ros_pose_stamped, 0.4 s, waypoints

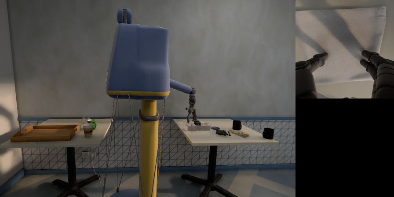R -699 -601 22, -1 -1 -100, -79 -61 2, 97, tips 0 -60 176, 15 60 178, -15 59 178. Camera -34 1252 566, -7 -99 -15, -100 7 2
pose: {position: {x: -0.6987, y: -0.6008, z: 0.0223}, orientation: {x: 0.898, y: -0.440, z: -0.005, w: 0.007}}
gripper: {position: 0.0972}
thumb: {thumb_x: 0.0000, thumb_y: -0.0601, thumb_z: 0.1762}
index: {index_x: 0.0152, index_y: 0.0597, index_z: 0.1781}
middle: {middle_x: -0.0152, middle_y: 0.0595, middle_z: 0.1780}

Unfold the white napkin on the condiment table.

pose: {position: {x: -0.6880, y: -0.6003, z: 0.0164}, orientation: {x: 0.808, y: -0.589, z: -0.005, w: 0.008}}
gripper: {position: 0.0963}
thumb: {thumb_x: 0.0000, thumb_y: -0.0608, thumb_z: 0.1762}
index: {index_x: 0.0152, index_y: 0.0577, index_z: 0.1783}
middle: {middle_x: -0.0152, middle_y: 0.0592, middle_z: 0.1780}
